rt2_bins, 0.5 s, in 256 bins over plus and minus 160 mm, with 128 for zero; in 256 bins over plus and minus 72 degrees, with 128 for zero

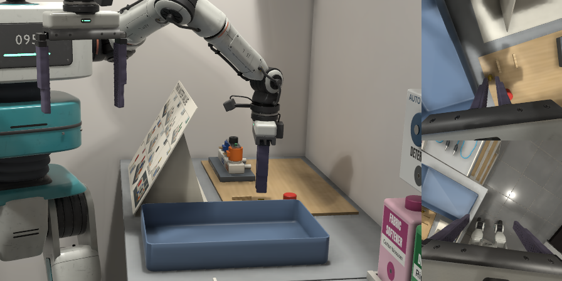R 440 23 332, 0 0 -100, 0 -100 0, 128. L 322 505 74, -1 0 -100, -87 50 1, 21. Base. Camera 1617 -382 566, -84 48 -24, 49 87 2

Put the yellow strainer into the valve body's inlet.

0 128 128 128 128 128 128 0 132 127 120 128 128 129 214 128 128 128
